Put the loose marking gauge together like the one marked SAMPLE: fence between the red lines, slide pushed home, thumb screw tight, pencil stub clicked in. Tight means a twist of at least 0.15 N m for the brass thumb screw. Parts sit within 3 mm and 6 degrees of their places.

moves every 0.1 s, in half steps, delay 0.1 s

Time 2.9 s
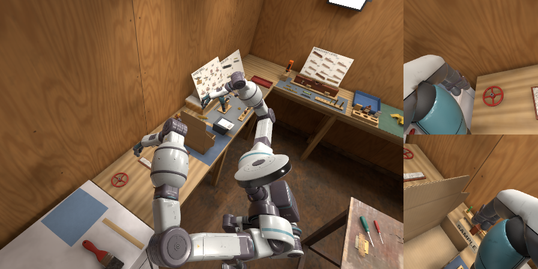C545 R548717525500600500401500510119t521486652i530630654m506630655e651741543 L463712417500600500599500489119t522514652i530370654m506370654e496686301

hold
Ri499500500m500498500
Ri497500500m500476498
Ri494500500m501446482
Ri493500499m502433454
Rm502452448
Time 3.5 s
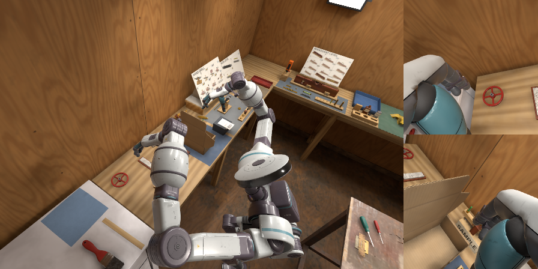C545 R548717525500600500401500510102t521486652i525629653m506589645e651741543 L463712417500600499599500489119t522514652i530370654m506370654e496686301

Rm502479463
hold
Rm500498492
Ri499499500m500500494
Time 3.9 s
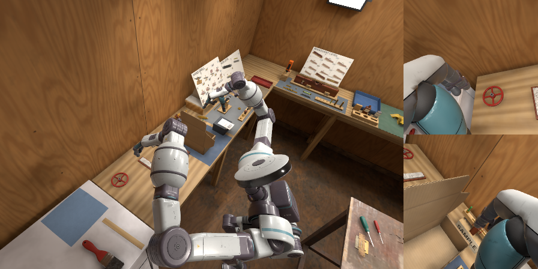C545 R548717525500600500401500510083t521486652i522625654m508554598e651741543 L463712417500600500599500489119t522514652i530370654m506370654e496686301

R501502504500502500500t500503501i499496500
R502504513500508500500t500507501i500493500
R503508528500516500500t500510501i500493499
R505514542500522500500t500511501i500493499
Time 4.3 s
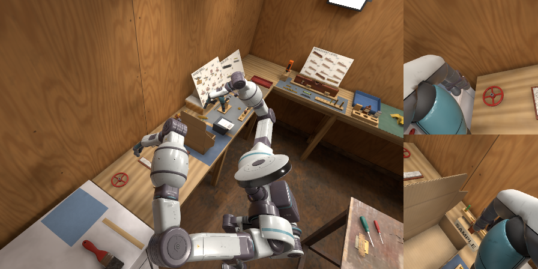C545 R548717527500600500401500514074t522491653i521617656m508555593e651741543 L463712417500600500599500489119t522514652i530370654m506370654e496686301

R506520559498532499500t500510500i500493499
R510524575497542501500t500510500i500492500
R510528585499548502500t500511500i500490500e534500486
R511530590500550500500t500511500i500489500e538494485
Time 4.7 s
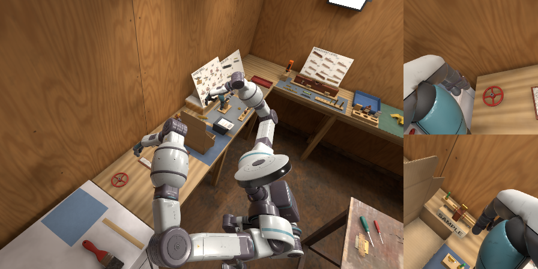C545 R549721539500600498407500537056t522505653i522607655m508555593e655743542 L463712417500600500599500489119t522514652i530370654m506370654e496686301

R512530592500550500500t500511500i500489500e529496488
R514530593500550500500t500510500i500489500e522496490
R514530595501552503500t500510500i501489500e522496490
R515532597502552501500t500509500i501489500
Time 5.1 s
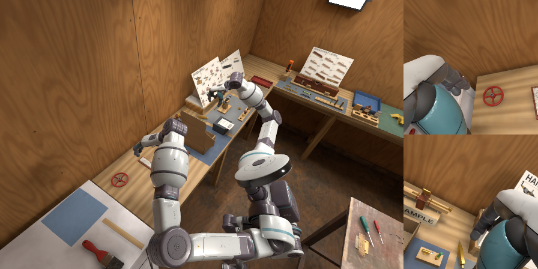C545 R552727557499600496425502566036t522518653i522594655m508554593e661742539 L463712417500600500599500489119t522514652i530370654m506370654e496686301

R519532598500552500500t500510500i501493500
R519532598500552500500t500510500i501495500
R519536598500552500500t500506500i500499500e503488499
R522540595502550501500t500506498i501490498m500500499
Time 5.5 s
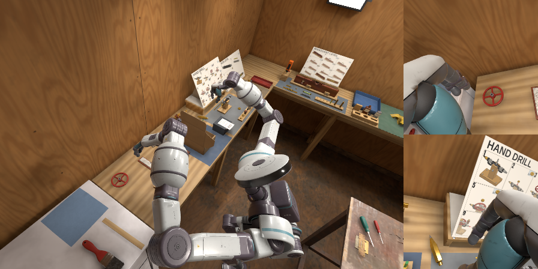C545 R555734577497600496453503588020t522529654i523585655m508554593e663741539 L463712417500600500599500489119t522514652i530370654m506370654e496686301

R527546593502550501500t500501500i500499500m500500501
R530548590502552501500t500503500i500499500
R531552588500552500500t501508499i501494499m500500499e495490503
R531556586501552498500t502521494i503481494m500499496e492488504
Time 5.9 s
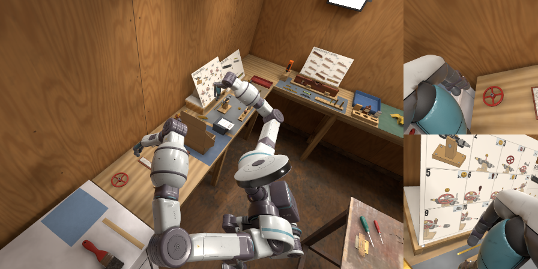C545 R560743596495600496487504599015t522533653i523582654m508554593e663740538 L463712417500600500599500489119t522514652i530370654m506370654e496687301

R531558586501552498500t499500500i500501500m500500499e490490505
R534560584501552498500i498509502m500500502e480494508
R532558584500550500500e475500511
R532558582500548500500m500500501e466516514
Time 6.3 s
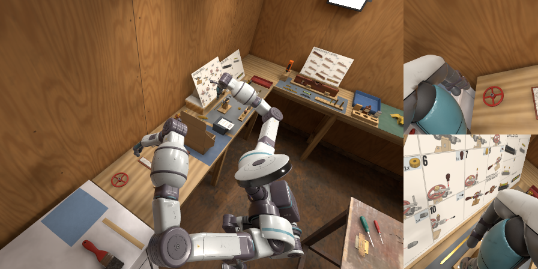C545 R567754613495600496522505597010t521537652i523580654m508554592e661738540 L463712417500600500599500489119t522514652i530370654m506370654e496686301

R527546574502544501500
R525544560501538498500
R515530545503528499500
R511520531503518499500
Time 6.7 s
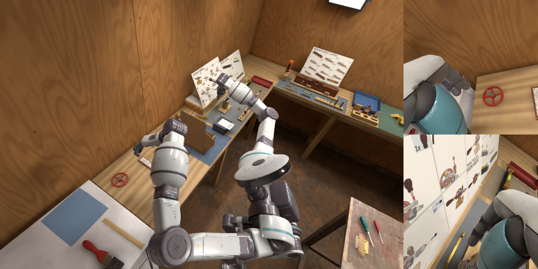C545 R572764627493600496549506587013t521535653i523582654m509554593e654740542 L463712417500600499599500489119t522514652i530370654m506370654e496686301

R507510517503510499500
hold
hold
R498500499500500500500
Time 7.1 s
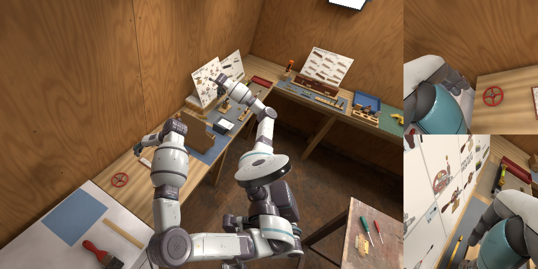C545 R573766630493600498554505584013t521534653i523582654m509554593e652740543 L463712417500600500599500489119t522514652i530370654m506370654e496686301

hold
R500502500
R504506506
R509512511
R514520521500502500500
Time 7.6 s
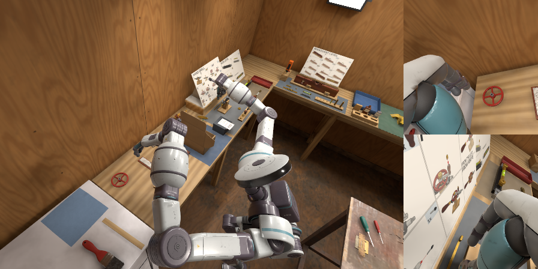C545 R574766630494600498554505584013t521534653i523582654m509554593e652740543 L463712417500600500599500489119t522514652i530370654m506370654e496686301

R520528530
R524534535500502500500
R524536537500502500500
R524536537
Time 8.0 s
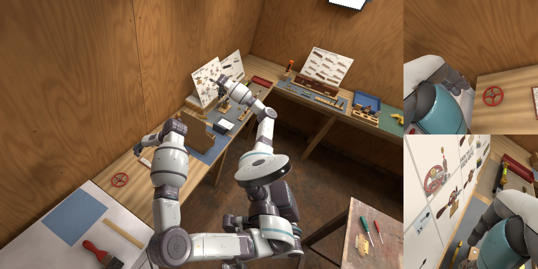C545 R578772636494600497555506583013t521534653i523582654m509554593e652740543 L463712417500600500599500489119t522514652i530370654m506370654e496686301

R524536535502502501500
R522536530e502514501
R519536525e503516499
R511534518
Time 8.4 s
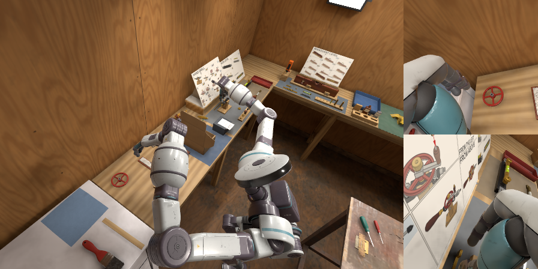C545 R582780644493600498556506582013t521534653i523582654m509554593e652742543 L463712417500600500599500489119t522514652i530370654m506370654e496686301

R510532514
R504522508
R503514505
R501506503
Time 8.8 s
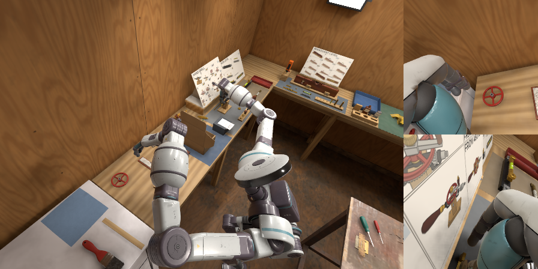C545 R584785646493600498556506582013t521534653i523582654m509554593e652743543 L463712417500600500599500489119t522514652i530370654m506370654e496686301

hold
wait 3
R500502500
R500506500
R498510499
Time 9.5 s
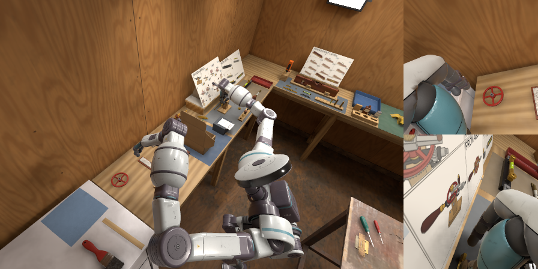C545 R584786646493600498556505582013t521534653i523582654m509554593e652743543 L463712417500600500599500489119t522514652i530370654m506370654e496686301

R498510499
R498510499499500497500
R500508500
R498510499
